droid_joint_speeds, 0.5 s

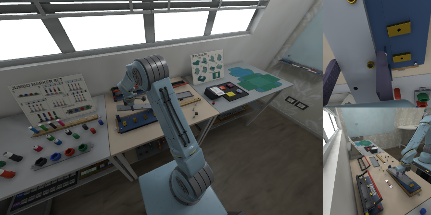R joints -12 36 4 97 -18 53 -84, 583 133 110, 3 0 -100, -100 3 -3, 54. Torso joints 529. Head -23 46. Camera 14 153 668, 64 -28 -72, -40 -92 0

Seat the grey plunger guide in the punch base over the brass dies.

[0.00, -0.11, 0.04, 0.32, 0.05, -0.20, 0.06, 0.36, 0.000, 0.00, 0.00]
